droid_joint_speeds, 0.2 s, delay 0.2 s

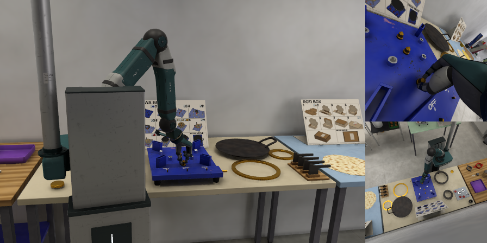R joints 66 37 138 -32 0, 241 -374 884, 0 0 -100, 40 -92 0, 7, tips 16 32 125, 16 63 125, 7 45 70. Torso joints 708. Base. Camera -1115 63 1464, 92 -29 -26, -29 -96 3

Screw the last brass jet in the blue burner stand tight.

[0.00, 0.00, 0.00, 0.00, 0.00, 1.00, -0.015, 0.019, -0.004, 0.017, -0.024, -0.005, 0.000, 0.000, 0.000, 0.000, 0.000, 0.000, 0.00]
